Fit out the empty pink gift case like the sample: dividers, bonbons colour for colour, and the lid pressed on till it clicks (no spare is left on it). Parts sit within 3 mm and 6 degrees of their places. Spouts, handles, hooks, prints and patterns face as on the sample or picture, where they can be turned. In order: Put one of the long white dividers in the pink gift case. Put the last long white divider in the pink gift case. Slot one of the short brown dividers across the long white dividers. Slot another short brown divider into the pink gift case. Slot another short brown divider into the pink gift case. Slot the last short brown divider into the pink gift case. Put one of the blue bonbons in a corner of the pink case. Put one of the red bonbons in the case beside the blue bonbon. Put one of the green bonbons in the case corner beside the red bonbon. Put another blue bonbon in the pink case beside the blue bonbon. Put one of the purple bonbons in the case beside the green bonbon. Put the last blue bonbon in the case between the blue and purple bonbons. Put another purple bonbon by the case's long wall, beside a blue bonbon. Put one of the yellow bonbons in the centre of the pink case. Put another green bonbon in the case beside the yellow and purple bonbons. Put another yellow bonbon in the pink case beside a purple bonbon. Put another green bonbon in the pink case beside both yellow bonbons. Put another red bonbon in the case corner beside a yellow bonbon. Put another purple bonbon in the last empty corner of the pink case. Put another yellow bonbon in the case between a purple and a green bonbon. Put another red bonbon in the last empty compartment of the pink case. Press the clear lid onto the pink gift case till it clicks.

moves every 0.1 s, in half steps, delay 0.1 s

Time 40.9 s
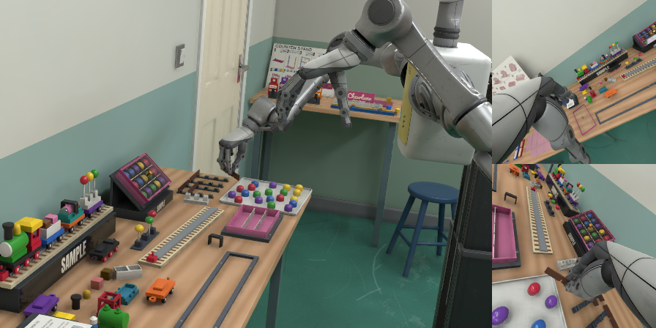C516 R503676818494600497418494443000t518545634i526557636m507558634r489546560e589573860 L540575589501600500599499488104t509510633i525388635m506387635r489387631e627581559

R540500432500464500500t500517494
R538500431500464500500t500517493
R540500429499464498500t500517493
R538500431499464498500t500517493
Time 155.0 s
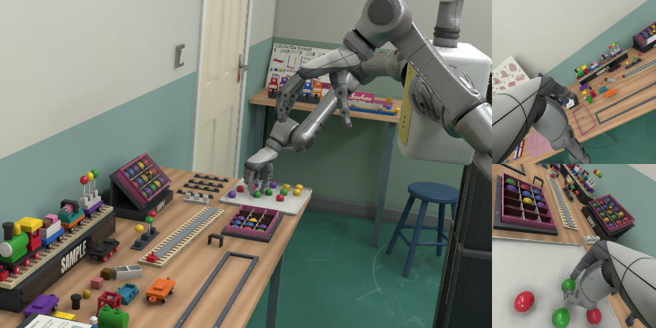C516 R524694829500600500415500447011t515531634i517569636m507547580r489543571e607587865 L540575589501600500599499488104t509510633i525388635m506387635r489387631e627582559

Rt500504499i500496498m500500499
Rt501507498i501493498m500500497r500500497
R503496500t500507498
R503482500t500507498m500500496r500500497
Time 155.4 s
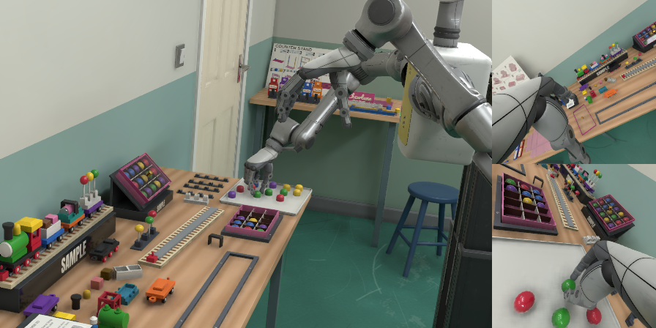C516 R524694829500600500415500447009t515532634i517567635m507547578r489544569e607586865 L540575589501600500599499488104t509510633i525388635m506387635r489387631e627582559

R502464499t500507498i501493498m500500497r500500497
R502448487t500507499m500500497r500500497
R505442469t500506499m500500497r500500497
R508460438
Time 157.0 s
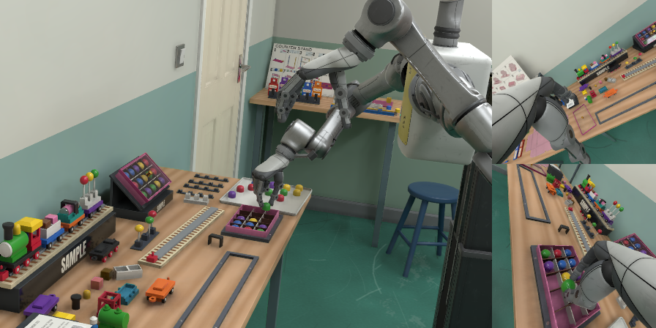C516 R530684764500600500415500447009t516532634i517566635m507548570r489545562e599619849 L540575589501600500599499488104t509510633i525388635m506387635r489387631e627581559

R504534486
R503522500
Rt500507498r499501500
Rt500507498
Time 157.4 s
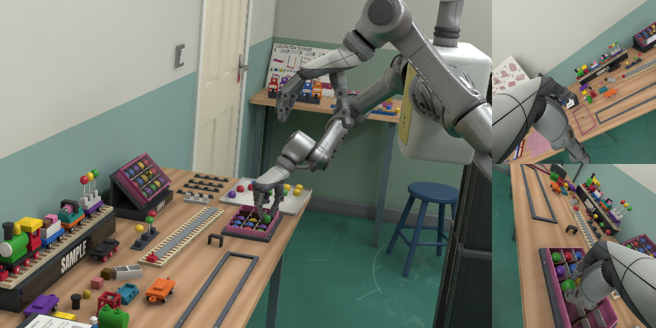C516 R531690760500600500415500447009t516532634i517566635m507548570r489545562e599623847 L540575589501600500599499488104t509510633i525388635m506387635r489387631e627581559

R501498502t500507498r500501500
Rt500507498
Rt500507498
R501498504t500507498
Rt500507499
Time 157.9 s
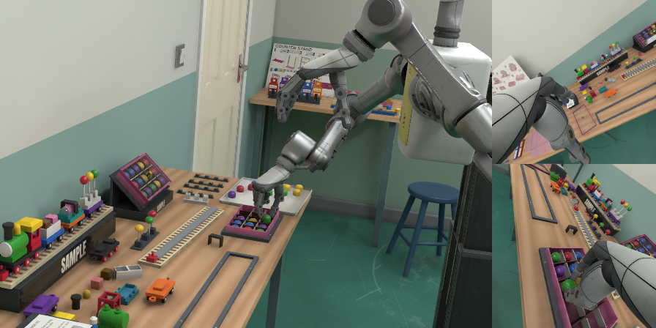C516 R531690760500600500415500447009t516532634i517566635m507548570r489546562e599622847 L540575589501600500599499488104t509510633i525388635m506387635r489387631e627581559

Rt500507499
Rt500507498
Rt500507498
Rt500507498
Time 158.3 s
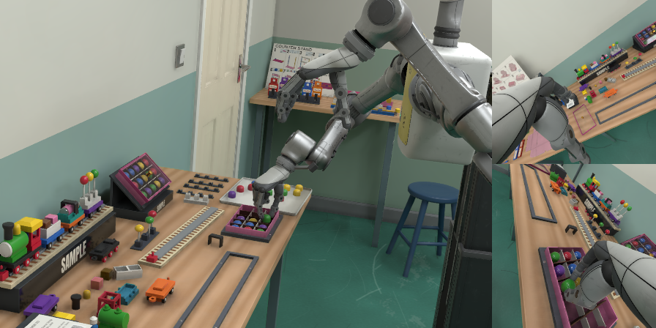C516 R530690761500600500415500447009t516532634i517566635m507548570r489546562e599622847 L540575589501600500599500488104t509510633i525388635m506387635r489387631e627581559

R501500502t500507498
R500504500t500507498
R500506500t500503499i500497499
Rt500500501i500499500
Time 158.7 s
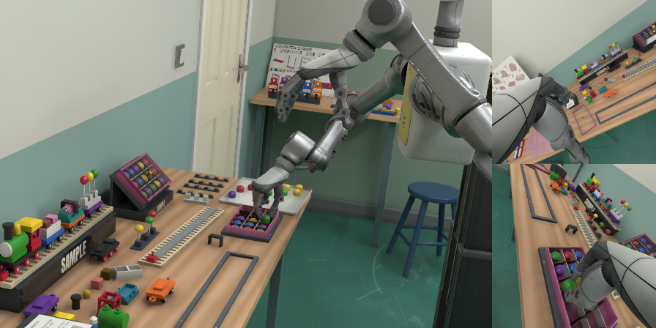C516 R530691760500600500415500447009t516532634i517566635m507548570r489546562e599623847 L540575589501600500599500488104t509510633i525388635m506387635r489387631e627581559

Rt500499500i500501500
hold
Rt500500499i500501500
Rt500499500i500501500
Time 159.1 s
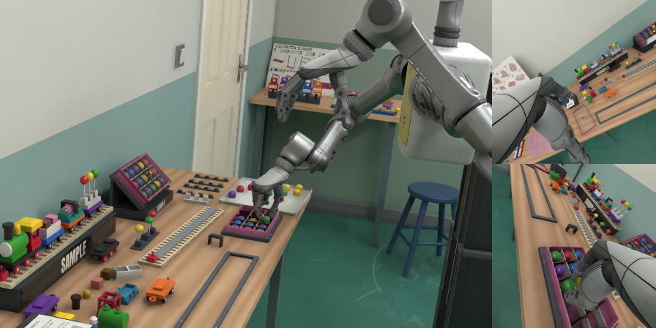C516 R530691760500600500415500447012t515530634i517568636m507548570r489546562e599623847 L540575589501600500599500488104t509510633i525388635m506387635r489387631e627581559

Ri500502500
Rt500499500m500500501
R503488503t500497500i500505500m500499505r500498504
R504470505t499496500i499505500m500500505r500499506
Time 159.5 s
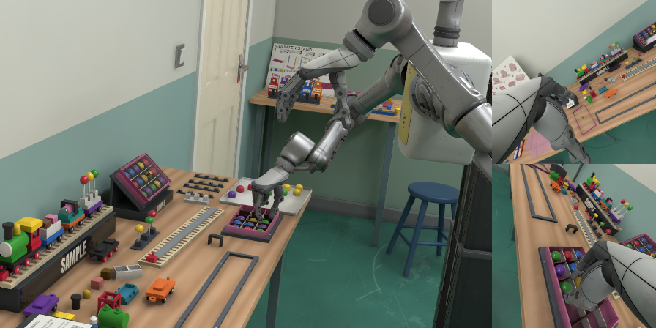C516 R530690761500600500415500447014t515529634i517571636m507548571r489545563e599622847 L540575589501600500599499488104t509510633i525388635m506387635r489387631e627581559

R511466525t500498500m500501504r500499506e502466524
R523476554500498500500m500501504r500499505e525450542
R533488582m500500502e548440551
R539498598500496500500m499500502r500499502
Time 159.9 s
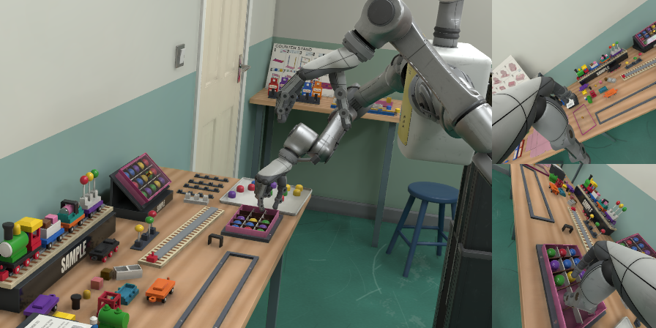C516 R534685771499600500415500447019t515527634i516575636m507548577r489544570e605613855 L540575589501600500599499488104t509510633i525388635m506387635r489387631e627582559

R541504604m499500502r500500501
R540504605500498500500
R540504605500496500500
R541504604m500499501
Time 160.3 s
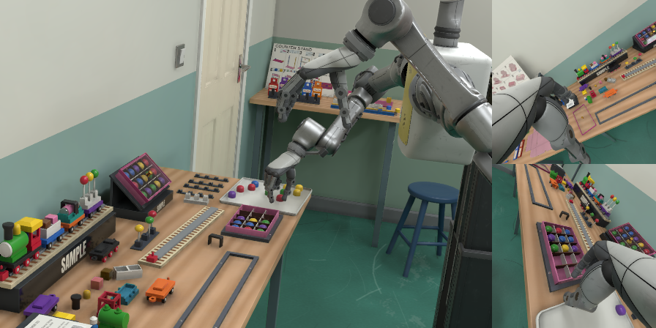C516 R542686794499600500417499444019t515527634i516575636m506548578r489543571e619598865 L541575589500600500599500488104t509510633i525388635m506387635r489387631e627582559

R541504604500498500500m500499501
R541506604500498500500m500499501
R540506605500496497500m500500501
R538506604m500500501
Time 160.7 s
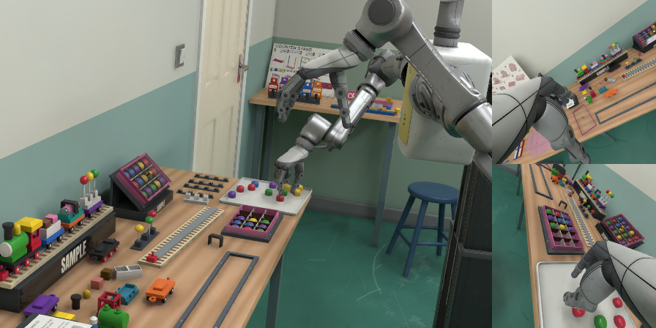C516 R551687817500600500419500442018t515527634i516575636m506547579r489543571e629583869 L541575589500600500599500488104t509510633i525388635m506387635r489387631e627581559

R539504601500498500500
R539504598500496500500
R534504584
R525502560
